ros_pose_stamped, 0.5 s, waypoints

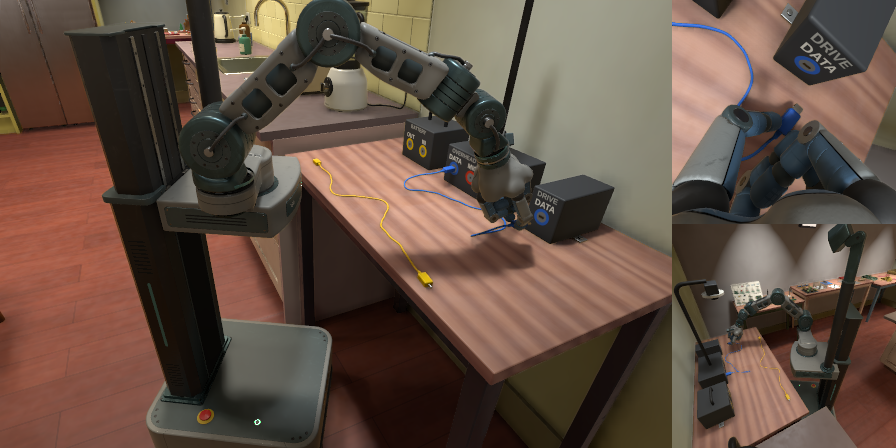R 657 -73 70, 47 16 -87, 34 -94 1, 12, tips 0 -17 157, -23 0 94, 0 15 158, 16 0 122. Base. Camera 360 -829 482, -9 86 -51, 99 11 1
pose: {position: {x: 0.6569, y: -0.0726, z: 0.0701}, orientation: {x: -0.951, y: -0.166, z: -0.256, w: 0.042}}
gripper: {position: 0.0123}
thumb: {thumb_x: 0.0000, thumb_y: -0.0167, thumb_z: 0.1575}
index: {index_x: -0.0228, index_y: 0.0000, index_z: 0.0942}
middle: {middle_x: 0.0000, middle_y: 0.0146, middle_z: 0.1580}
ring: {ring_x: 0.0161, ring_y: 0.0000, ring_z: 0.1218}
base: {forward: 0.0000, left: 0.0000, turn_left: 0.000}

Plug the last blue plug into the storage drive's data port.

pose: {position: {x: 0.6803, y: -0.0521, z: 0.0629}, orientation: {x: -0.932, y: -0.254, z: -0.251, w: 0.067}}
gripper: {position: 0.0005}
thumb: {thumb_x: 0.0000, thumb_y: -0.0093, thumb_z: 0.1544}
index: {index_x: -0.0233, index_y: 0.0000, index_z: 0.0986}
middle: {middle_x: 0.0000, middle_y: 0.0003, middle_z: 0.1508}
ring: {ring_x: 0.0236, ring_y: 0.0000, ring_z: 0.1084}
base: {forward: 0.0001, left: 0.0000, turn_left: 0.000}
